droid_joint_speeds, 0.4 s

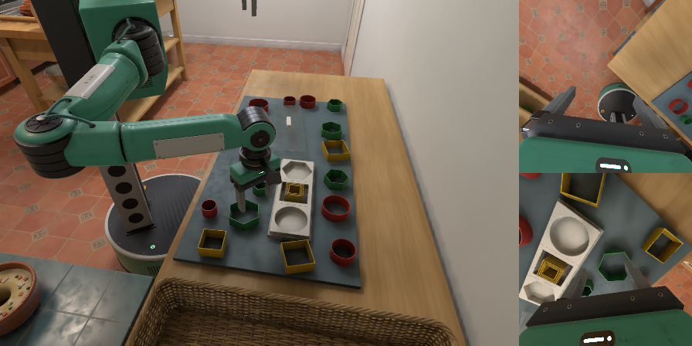R joints 96 122 -99 114 -95 88 -110, 239 -668 895, 0 0 -100, -98 -22 0, 72. L joints 110 49 -96 95 104 -98 46, 602 292 1080, 0 0 -100, 0 -100 0, 110. Torso joints 582. Base. Camera 42 -1161 1448, 29 69 -66, 92 -39 0

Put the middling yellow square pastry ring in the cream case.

[-0.02, 0.28, 0.05, 0.01, 0.00, 0.02, 0.40, 0.35, 0.01, 0.00, 0.00, -0.01, 0.00, -0.01, 0.00, 0.00, -0.004, 0.000, 0.000, 0.000]
